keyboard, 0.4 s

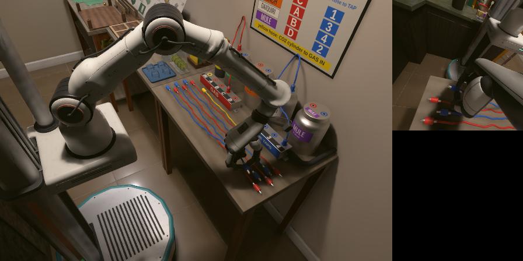R 197 780 560, 20 96 -18, -95 15 -26, 2, tips 24 49 154, 26 81 156, 9 64 89, -14 60 80, -31 60 72. Base. Camera 866, 2 72 69, 100 -2 0

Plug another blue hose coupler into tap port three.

> d25 r40 w33 i22 e13 l7 x2 thumb 0 6 -3 index 1 -6 -4
